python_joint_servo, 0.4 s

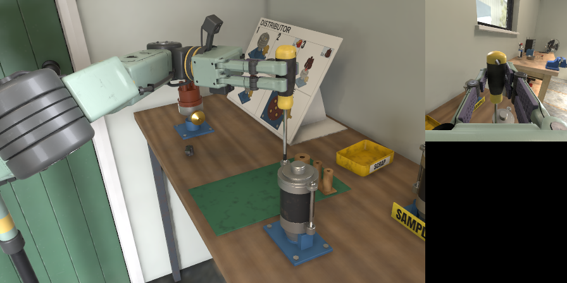R joints 72 115 -76 135 -150 114 98, 700 -177 312, 64 -77 2, -77 -64 0, 32. Torso joints 587. Base. Camera 457 -702 497, 20 86 -47, 96 -27 -9
arm.servo_j([1.257, 2.003, -1.333, 2.356, -2.623, 1.992, 1.718])
arm.gripper.move(0.032)
torso.move(0.587)
base.move(0.000, 0.000, 0.000)

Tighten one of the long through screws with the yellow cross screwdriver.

arm.servo_j([1.297, 1.994, -1.287, 2.370, -2.612, 1.938, 1.694])
arm.gripper.move(0.000)
